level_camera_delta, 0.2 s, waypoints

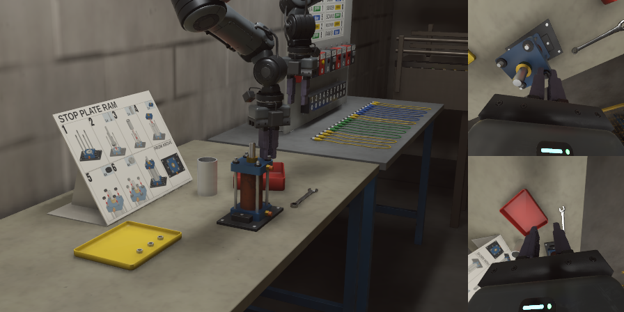R 187 309 1748, 0 100 0, 89 0 -45, 30. L 89 399 1485, -1 100 0, 92 0 40, 12. Base. Camera 564, 0 26 96, 100 -1 0

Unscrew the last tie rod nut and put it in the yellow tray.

R500500500500500500500 L501500499500442499496 B500500500
